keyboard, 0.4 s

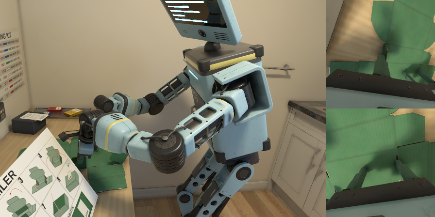R -274 583 974, -17 98 -6, -35 0 94, 84. L -279 538 768, -31 93 18, -27 -27 93, 0. Base. Camera 599, 3 36 93, 100 -9 0

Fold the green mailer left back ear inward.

R> r1 L> a14 f22 w44 k7 q2 l3
